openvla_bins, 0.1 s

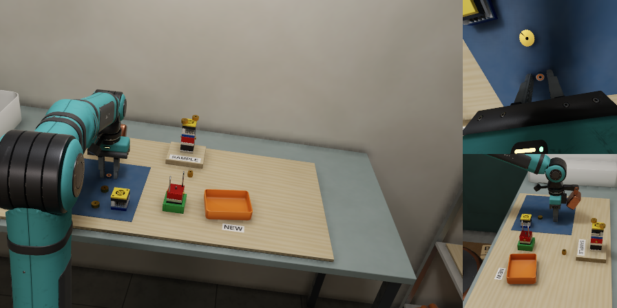R -361 58 1328, -13 84 53, -99 -11 -8, 28. Camera 1652, 13 -84 -53

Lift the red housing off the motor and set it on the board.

134 120 120 130 120 123 130
